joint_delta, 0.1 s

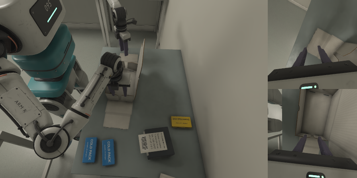R joints 52 42 -63 117 67 -96 -21, 389 -150 85, 2 9 -100, 100 -5 1, 52. L joints 70 54 -92 116 -110 76 -84, 388 217 41, 3 -4 -100, 54 -84 5, 50. Torso joints 406. Base. Camera 474 -518 703, -1 54 -84, 100 3 0

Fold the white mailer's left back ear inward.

R491498492483495509490501 L470483529540469513802506 T499 B500500500
